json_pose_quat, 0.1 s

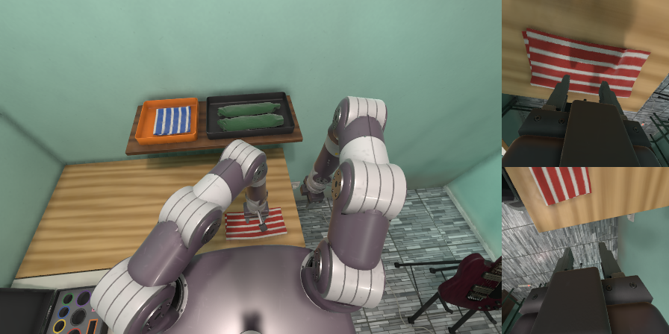R 377 -280 913, 4 -1 -100, 100 0 4, 50. L 348 -62 832, -1 1 -100, 0 -100 -1, 57. Base. Head -6 56. Camera 14 -10 1731, 55 -6 -83, -10 -99 0
{"right": {"position": [0.377, -0.280, 0.913], "rotation": [0.016, 0.708, 0.706, 0.009], "gripper": 0.050}, "left": {"position": [0.348, -0.062, 0.832], "rotation": [0.003, -1.000, 0.002, 0.005], "gripper": 0.057}, "base": [0.000, 0.000, 0.000], "head": [-0.101, 0.978]}

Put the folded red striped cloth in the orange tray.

{"left": {"rotation": [0.002, -1.000, 0.004, 0.005]}, "base": [0.000, 0.000, -0.001], "head": [-0.099, 0.978]}
